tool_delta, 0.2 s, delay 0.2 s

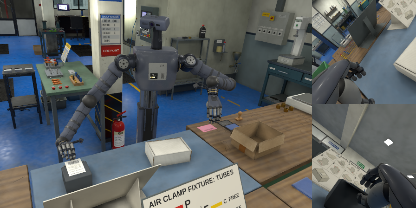R -375 774 981, 47 34 -82, 17 -94 -29, 21, tips 15 31 124, 21 66 125, 4 67 125, -12 68 121, -27 70 109. L 352 620 1220, 0 100 -9, -2 9 100, 60, tips 15 -9 124, 21 -84 125, 4 -85 125, -13 -84 122, -27 -87 110. Base. Camera 851, 3 41 91, 100 -6 0

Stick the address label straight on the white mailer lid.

R499506511501500500505t500495501i500501500m500499500r500500500l500500500 L500502499500500500501t500500500i500500500m500501500r500500500l500501500 B500500500
